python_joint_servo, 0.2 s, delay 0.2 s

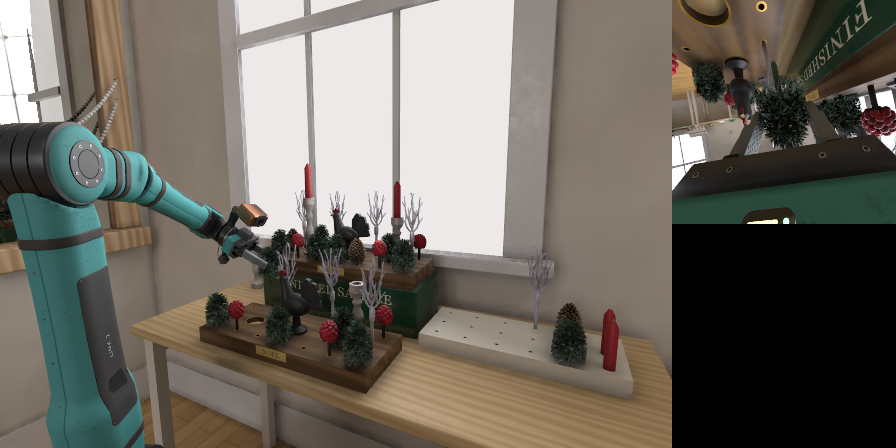R joints -34 -10 122 -58 89 115, 521 83 192, 33 -80 -49, 92 38 0, 58. Camera -162 -694 445, 78 60 -15, 61 -79 -2
arm.servo_j([-0.596, -0.179, 2.127, -1.021, 1.554, 1.999])
arm.gripper.move(0.058)

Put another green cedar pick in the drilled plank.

arm.servo_j([-0.596, -0.139, 2.213, -1.021, 1.484, 2.106])
arm.gripper.move(0.052)
